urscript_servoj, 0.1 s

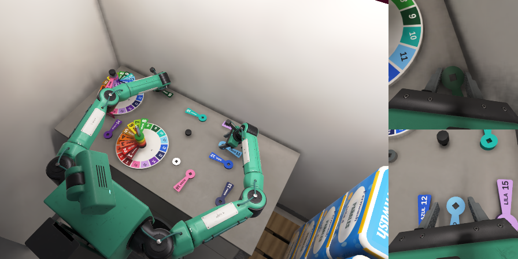R joints 82 30 -90 63 -62 72 -77, 722 -139 55, -11 53 -84, 98 22 1, 64. L joints 89 23 -121 40 -101 67 92, 840 435 16, 21 50 -84, 92 -40 -1, 49. Torso joints 623. Base. Camera 14 -452 1371, 43 31 -84, 58 -81 -1
servoj([1.4263, 0.5267, -1.5762, 1.1007, -1.0905, 1.2609, -1.3377]) # right
rq_move(106) # right
servoj([1.5506, 0.3979, -2.1124, 0.6918, -1.7638, 1.1751, 1.6134]) # left
rq_move(142) # left
set_torso([0.623])
set_base([0.000, 0.000, 0.0000])

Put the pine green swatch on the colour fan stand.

servoj([1.5539, 0.4022, -2.1134, 0.7003, -1.7639, 1.1784, 1.6146]) # left
rq_move(159) # left
set_base([0.000, 0.000, -0.0001])
